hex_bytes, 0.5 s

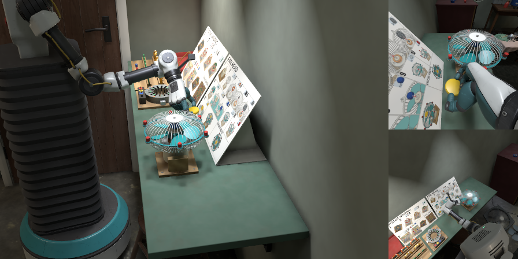R -6 721 1390, 55 84 -1, -18 10 -98, 25, tips 16 19 107, 17 74 107, 6 45 63, -10 42 56, -22 41 51. Base. Camera 848, 0 50 87, 100 1 0

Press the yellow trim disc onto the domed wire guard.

9B0BAF40A8B17BF815E5A800800800800800800800800800800800800800800800800800800
